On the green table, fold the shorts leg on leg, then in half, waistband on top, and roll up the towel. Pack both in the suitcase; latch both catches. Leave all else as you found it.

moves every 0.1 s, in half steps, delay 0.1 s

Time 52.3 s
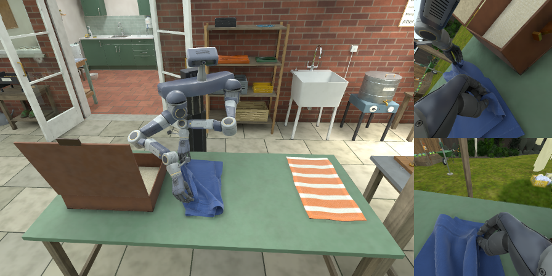C531 R475722463556583497484507402000t517545622i523558626m503557625r487552622l472554609e392679544 L459722546513599499515499599000t518455622i523439626m503442625r487447621l472446609e532664553

R499502502 L495504503500500498500
R499500502r500499500l500499500 L497502503
hold
hold
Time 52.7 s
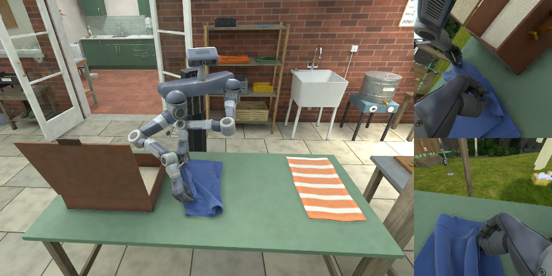C531 R474723463558582498484508402000t517545622i524558626m504555625r487551622l472553609e391679545 L457724546515599499515499599000t518455622i523439626m503442625r487447621l472446609e530665553

L500498502
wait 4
Rt501517492i497486494m501495497r500502500l500502500 L501498504t500484492i497517494m501506497r500499500l500498500
R500498500t499503499i497494498m500500499r500506500l500506500 L501498504500502502500t499498499i498509497m501502499r500495500l500495500
Rt498491502i498501499m500504500r500507500l500508500 L499498504t498511502i498502499m501498500r500492500l499492500
R500498500t499486502i498504499m500507501r500507499 L499500506500500502500t498514503i499500499m500496501r500492500l500494500
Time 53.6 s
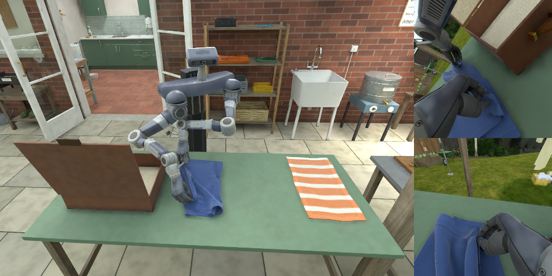C531 R474723463557582498484508402000t516544622i522558626m504556624r487554622l472556609e391679545 L457724546514599499516499599001t517456622i522439626m504442625r487445621l472443609e530665553

R500496500t499487502i499504500m500505501r500506500l500505500 L499500506t498514502l501495500
R500496500t500489501i500507501m500506501r500507500l500507500 L499498506499500502500t499510501i500496499m500495500r500495500l501494500
R500498500t500495500r500506500 L499498506499500504500t500504500i500497500m500497500l500496500
R500498500t500496500i500505500m500505500r500506500l500507500 L501498504501500504500t500503500i500495500m500495500r500495500l500495500
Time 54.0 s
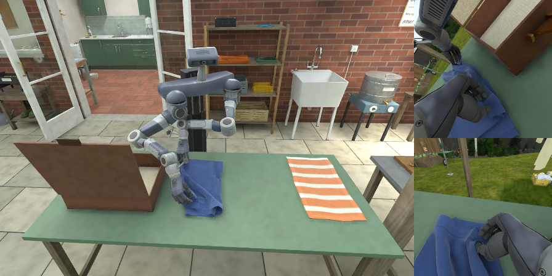C531 R474722462557582497484508402018t515530624i521563626m504563625r487562622l472564609e391679545 L457724547512599499516499599019t515471625i521438625m504437625r487437621l473435609e530665553

R500498500m500503500l500504500 L501498504501500504500t500502500r500496500l500496500
R498498499t500496500i500504500m500505500r500505500l500505500 L499498506t500504500i500495500m500495500r500495500l500495500
Ri500503500m500503500 L499498506501500504500
R498496500t500495500i500505500m500505500r500505500l500505500 L501498506499500504500t500505500i500495500m500495500r500495500l500495500
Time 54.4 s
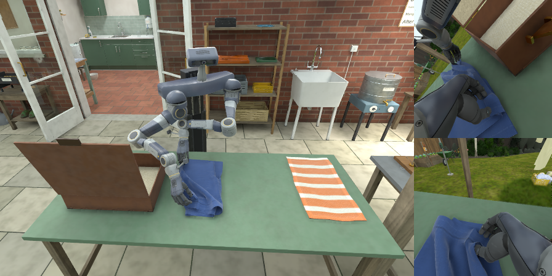C531 R473722462558582497484508402027t515526624i521568626m504568625r487568621l472570609e391678544 L456724548509600500516499599027t515474624i521432625m504432626r487432621l472430609e531666553

R500496500i500503500m500503500l500503500 L503498503499500504500i500497500m500497500r500497500l500497500
R498496500t501495500i500505500m500505500r500504500l500505500e497492497 L503496503501500506500t500505500i500495500m500496500r500495500l500495500
R498494500m500503500r500503500e495490497 L501494504500500508500i500497500r500497500l500497500
R496490501t500496500i500504500m500504500r500504500l500504500e495492497 L503490503501500512500t500504500i500496500m500496500r500496500l500496500
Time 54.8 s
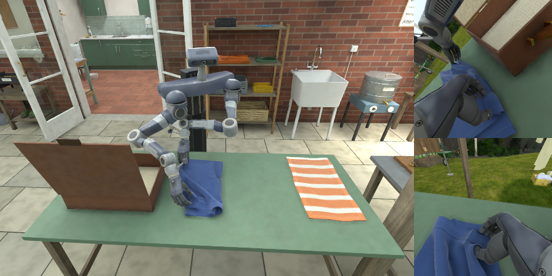C531 R473722461557582497484508402037t515521624i521573626m504573625r487573621l472575609e391677544 L457723548505600500516499599036t515479624i521427625m504427626r487427621l472425609e533666553

R496486501t500497500i500503500m500503500l500503500e495490497 L503488503501500514500t500503500i500497500r500497500
R496482501t500496500i500504500m500504500r500504500l500504500 L505484503499500515500t500504500i500496500m500496500r500496500l500496500
R496478501r500503500 L505480505500500516500
R496478501t500496500i500504500m500504500r500504500l500504500 L505478503501500514500t500505500i500496500m500496500r500496500l500496500
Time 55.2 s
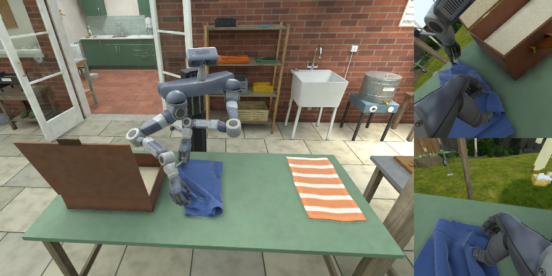C531 R472719461557582498484508402045t515517624i521577626m504577625r487577621l472580609e390675544 L457720548494600500516501599045t515483624i521423625m504423626r487423621l472421609e539667553

R496478501t500496500i500503500r500503500 L505476503501500512500e522492497
R498476500t500496500i500504500m500504500r500504500l501504500 L503476503500500508500t500504500i500496500m500496500r500496500l500496500
R499476502t500497500 L507478503501500504500t500503500
R503474503499500504500t500497500i500503500m500503500r500503500l500502500 L518474500t500503500i500497500m500497500r500497500l500497500
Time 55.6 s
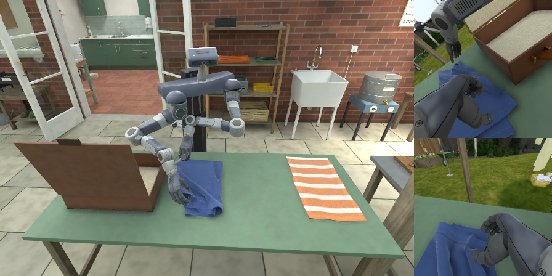C531 R471714460557582497484508402053t515513624i521581626m504581625r487581621l472584609e389673543 L457715549486599501516502599053t515487624i521419625m504419626r487419621l472416609e544666552

R503470503498498511500t500497500i500503500m500503500r500503500l500502500 L534470496t501503500i500497500m500497500r500497500l501497500
R505466505500498516500 L548466493500500498500
R508462506500498518500t500497500i500503500m500503500r500503500l500502500e501456467 L561464490t500503500i500497500m500497500r500497500l500498500
R508462506499496521500l500502500e504448462 L569464488499500496500t500502500l500499500
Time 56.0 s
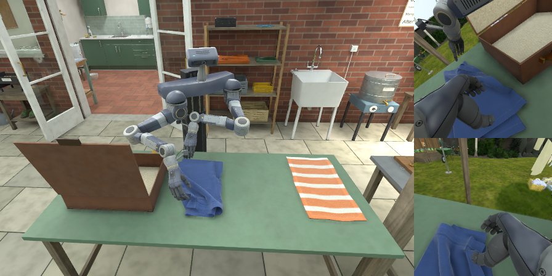C531 R471708461550587498484506401060t515510624i521584626m504584625r487585621l472587609e389668539 L466708547487599501516501599059t515490624i521416625m504416626r487415621l473413609e551664552

R508462506499496523500t500497500i500502500m500502500r500503500 L573462489t500503500i500498500m500497500r500498500l500498500
R508462508500496525500l500501500 L575464489499500496500e575476515
R508464508500496525500t500498500i500502500m500502500r500502500l500502499 L573466489t500503500i500498500m500498500r500498500l500498499e572472520
R508470506499496521500 L566470491500500498500t500502500
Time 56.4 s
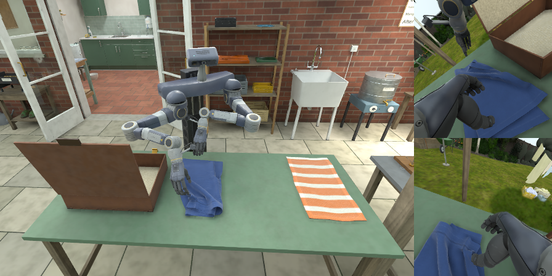C531 R472700462533594498487503401064t515507624i521586626m504586625r487588621l472589609e390657531 L482700544489599500516502599065t515493624i521414625m504413626r487413621l473411609e567660555

R505476505500498516500t500497500i500503500m500503500r500502500l500502499 L557476491501500498500t500502500i500497500m500498500r500497500l500497499
R503482505499498513500 L542482494
R503488503500498508500 L526488498500500498500t500501500
R501492504 L512494499
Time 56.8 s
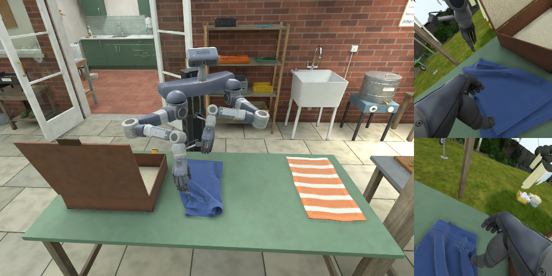C531 R473695463522598498488501401070t515504624i521589626m504589625r487589621l473588610e393649525 L494696542490599501516501599069t515495624i521411625m504411626r487410622l473409609e580657560

R499496502500500502500
hold
hold
R503500503t500501500r500499500l500503499 L501500504500502500500t500502500i500499500m500498500r500499500l500499500
R503502503t501506500i500498500m500498500r500497500l500501500 L501502504500504498500t500503500i500497500m500497500r500497500l500498499
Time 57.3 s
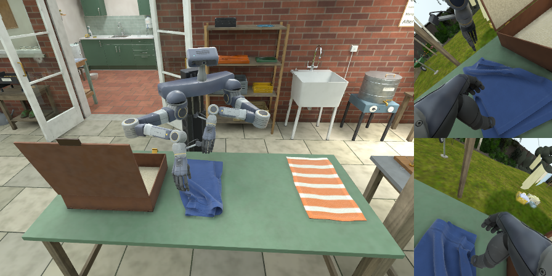C531 R473695462521598499488501401070t515504624i521589626m504590625r487590621l473588610e394648524 L494695541491600501516501599069t515495624i521411625m504411626r487410622l473408608e581656561

R503502503500500502500t500503500m500497500 L499504504500508498500
R500504502499498502500t501507500i500497500m500498500r500496500l499499500 L499504504498514500500t500503500i500497500m500497500r500497500l500497499
R502506501499498502500t501515499i500492500m500495499 L499508504498518500500
R503506503501498504500t500503500i500496500m500496500r500497500l500498500 L499510506500520498500t500503500i500498500m500497500r500498500l500498499
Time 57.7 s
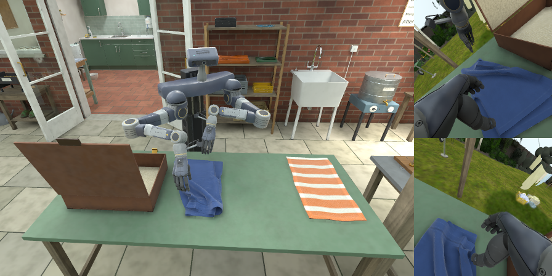C531 R473696462520598499489501401064t515508624i521587626m504587625r487586621l473588610e394648524 L494696542491600501522501597075t515498625i521408625m504408626r487407622l472406607e583657562

R502508501501498506500t500504500 L497512507500522498500e521498512
R502510501499498504500t499495501i500499500m500497501r500497500l500497500 L497512507498526499500t500503500i500497500m500498500r500497500l500498499
R502512501499498504500m500498500l499499500 L497514507498528499500i500498500
R505512503499496506500t500499500i500497500m500497500r500497500l500498500 L497516507500530498500t500502500i500497500m500498500r500497500l499495498
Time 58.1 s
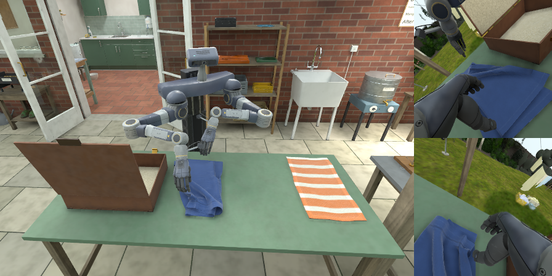C531 R473698462516599499490501400053t515515624i521583626m504583625r487583621l473585610e395649522 L494699542493600501539502592081t515501625i521406625m504405626r487405622l473407608e587657564

R504514501499496506500t500505500i500499500m500500499l500498499 L497516507500532498500
R504514501499498506500t500502500i500497500m500497500r500497500 L498518509498534499500t500502500i500498500m500497500r500498500l499496498
R502516501499498506500t500505500i500497500l500498500e510496489 L498520509498534499500l500498499e520498516
R502516501499496506500t501511498i500493499m500495500r500497500l500497500 L497518507498534499500t500503500i500498500m500497500r500497500l500498499
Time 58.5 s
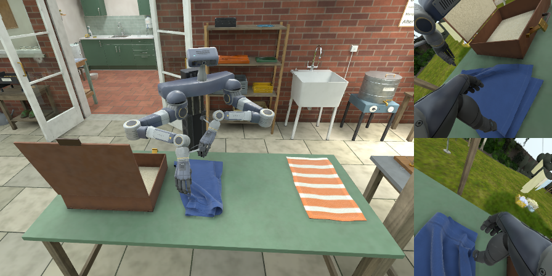C531 R474702462512599500493501400050t515516625i521581626m504581625r487580621l473582609e397649521 L493703544495600502561502579086t515504624i521402625m504403626r487402622l472402606e591658568

R504516501499496506500t500501500i500499500m500499500 L497518507498534499500t500502500
R504518501501498506500t500507499i500495500m500497500r500496500l500496500 L498520509500534498500t500502500i500497500m500497500r500497500l500497498
R502516501499498506500t499497500i500499500 L498520509500534498500
R502516501499496506500t500503500i500497500m500499500r500496500l500497500 L497522507498534499500t500502500i500498500m500497500r500498500l500497498
